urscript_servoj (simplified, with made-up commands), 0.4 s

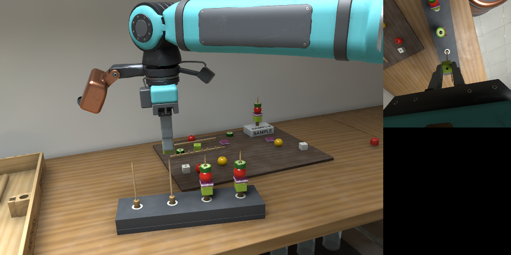R joints -53 4 85 0 91 -42, 450 508 178, 0 0 -100, -100 -7 0, 22. Base. Camera -182 475 419, 95 -3 -32, -4 -100 -5
servoj([-0.9181, 0.0766, 1.4768, -0.0018, 1.5888, -0.7271])
rq_move(204)
set_base([0.000, 0.000, 0.0000])

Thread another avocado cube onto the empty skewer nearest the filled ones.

servoj([-0.9172, 0.0734, 1.5233, -0.0016, 1.5457, -0.7281])
rq_move(210)
